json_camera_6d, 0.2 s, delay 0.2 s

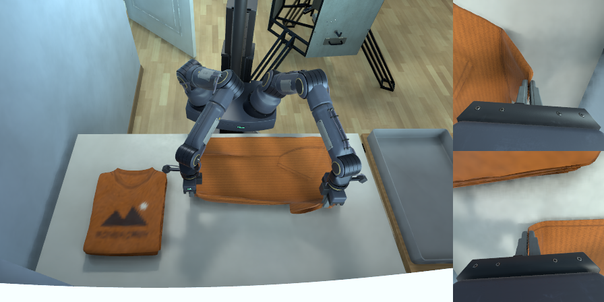R -141 171 1167, -3 69 73, -3 -73 69, 3. L 372 195 1079, -3 67 74, 4 74 -67, 4. Base. Camera 1132, 3 -54 -84
{"right": {"position": [-0.141, 0.171, 1.167], "rotation": [-0.999, 0.006, -0.044, -0.034, -0.726, 0.687], "gripper": 0.003}, "left": {"position": [0.372, 0.195, 1.079], "rotation": [0.999, -0.004, 0.050, 0.036, 0.744, -0.667], "gripper": 0.004}, "base": [0.000, 0.000, 0.000]}

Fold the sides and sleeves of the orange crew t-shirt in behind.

{"right": {"position": [-0.145, 0.176, 1.166], "rotation": [-0.999, 0.002, -0.042, -0.030, -0.726, 0.687], "gripper": 0.000}, "left": {"position": [0.366, 0.204, 1.075], "rotation": [0.999, 0.000, 0.048, 0.032, 0.744, -0.667], "gripper": 0.007}, "base": [-0.005, 0.000, 0.008]}
